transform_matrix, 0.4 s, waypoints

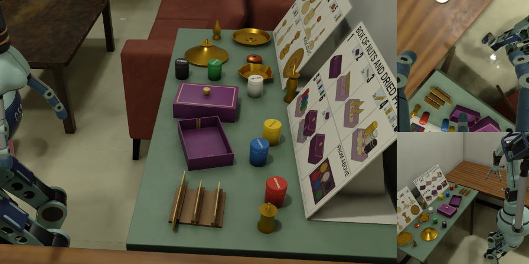R 179 -379 1035, 0 0 -100, 0 100 0, 142, tips 0 -82 147, 71 41 147, -71 41 147. Base. Camera 390 -1019 1476, 12 79 -60, 99 -15 0
matrix: -1.000 0.000 0.002 0.179 0.000 1.000 0.000 -0.379 -0.002 0.000 -1.000 1.035; gripper: 0.142; thumb: 0.000 -0.082 0.147; index: 0.071 0.041 0.147; middle: -0.071 0.041 0.147
base: 0.000 0.000 0.000

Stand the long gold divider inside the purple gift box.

matrix: -1.000 0.000 0.000 0.179 0.000 1.000 0.000 -0.380 0.000 0.000 -1.000 1.034
base: 0.104 0.004 -0.154
